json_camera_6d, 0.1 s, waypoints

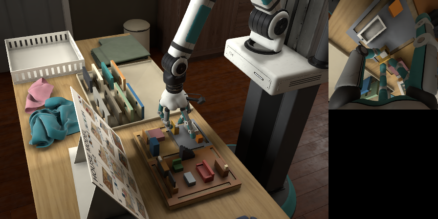R 36 48 1265, 1 79 61, -94 22 -28, 31, tips 0 -25 147, 99 -32 140, 14 18 146, -14 18 147, -98 -32 140. Base. Camera 867, 3 -80 -60
{"arm": {"position": [0.036, 0.048, 1.265], "rotation": [0.354, 0.568, -0.743, -0.935, 0.221, -0.276], "gripper": 0.031, "thumb": [0.000, -0.025, 0.147], "index": [0.099, -0.032, 0.140], "middle": [0.014, 0.018, 0.146], "ring": [-0.014, 0.018, 0.147], "little": [-0.098, -0.032, 0.140]}, "base": [0.000, 0.000, 0.000]}

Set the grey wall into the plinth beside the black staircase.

{"arm": {"position": [0.013, 0.011, 1.251], "rotation": [0.093, 0.598, -0.796, -0.996, 0.062, -0.069], "gripper": 0.032, "thumb": [0.000, -0.024, 0.147], "index": [0.110, -0.036, 0.132], "middle": [0.014, 0.020, 0.147], "ring": [-0.014, 0.019, 0.147], "little": [-0.112, -0.036, 0.129]}, "base": [0.000, 0.001, -0.001]}
